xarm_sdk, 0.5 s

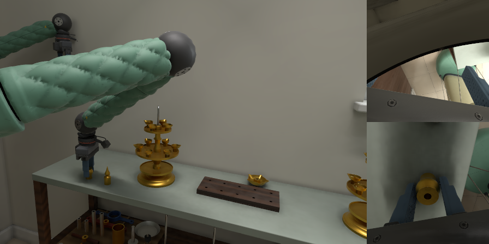R 507 102 30, 0 0 -100, -70 -71 0, 35. L 562 521 430, 0 0 -100, 0 -100 0, 110. Base. Camera 150 -852 500, 65 72 -24, 75 -66 6
right.set_servo_cartesian([506.5, 101.7, 30.3, 180.0, 0.0, -44.6])
right.set_gripper_position(271)
left.set_servo_cartesian([561.8, 521.4, 430.4, -180.0, 0.1, 0.0])
left.set_gripper_position(850)
base.move(0.0, 0.0, 0.0)

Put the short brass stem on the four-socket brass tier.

right.set_servo_cartesian([526.4, 83.4, 112.0, 180.0, 0.0, -44.5])
right.set_gripper_position(194)
left.set_servo_cartesian([561.6, 521.7, 430.5, -180.0, 0.1, 0.0])
base.move(0.0, 0.1, 0.0)
